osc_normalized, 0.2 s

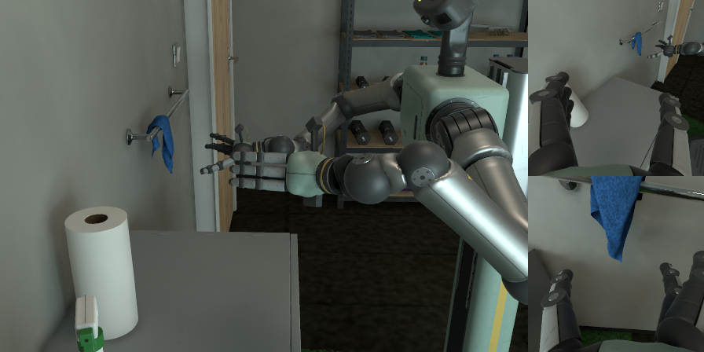R 695 -249 965, 99 0 -15, 3 -98 20, 126, tips 0 -76 145, 23 102 129, 0 74 147, -23 102 129. L 480 398 1173, 67 -71 -23, -74 -62 -27, 126, tips 0 76 145, 23 -74 147, 0 -74 147, -23 -74 147. Camera 451 1320 1527, 4 -93 -37, -100 -4 0

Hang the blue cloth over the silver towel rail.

[-0.076, -0.004, 0.002, 0.000, 0.000, 0.000, -1.00, 0.000, 0.000, 0.000, 0.000, 0.000, 0.000, 0.000, 0.000, 0.000, 0.000, 0.000, 0.000, 0.000, 0.000, 0.000, 0.000, 0.000, 0.000, -1.00, 0.000, 0.000, 0.000, 0.000, 0.000, 0.000, 0.000, 0.000, 0.000, 0.000, 0.000, 0.000]
